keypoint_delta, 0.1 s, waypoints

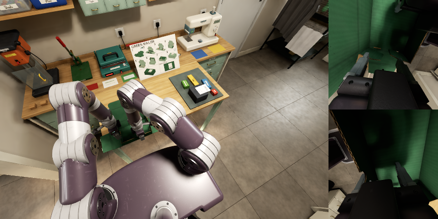R -166 864 346, 0 100 2, -41 -2 91, 68. L -311 802 337, -1 100 2, 42 2 -91, 79. Base. Camera 878, 0 84 54, 100 0 0

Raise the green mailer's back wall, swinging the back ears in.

R498510503506497490502503498 L503507494502497493502503493 B500500500
